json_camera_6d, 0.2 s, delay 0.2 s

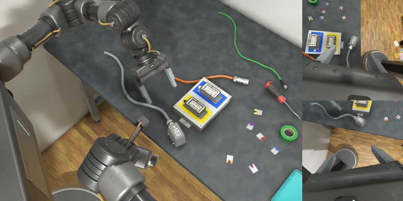R -47 139 919, 11 11 99, 95 28 -14, 110. L 34 -31 1160, 41 81 42, -79 54 -27, 97. Camera 1183, -4 -52 -86
{"right": {"position": [-0.047, 0.139, 0.919], "rotation": [0.291, -0.954, 0.076, 0.950, 0.278, -0.142], "gripper": 0.110}, "left": {"position": [0.034, -0.031, 1.160], "rotation": [0.453, 0.225, -0.863, -0.793, 0.544, -0.275], "gripper": 0.097}}

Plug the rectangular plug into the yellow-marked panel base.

{"right": {"position": [-0.047, 0.139, 0.919], "rotation": [0.290, -0.954, 0.075, 0.950, 0.278, -0.141], "gripper": 0.110}, "left": {"position": [0.071, 0.037, 1.187], "rotation": [0.362, 0.398, -0.843, -0.897, 0.395, -0.198], "gripper": 0.093}}
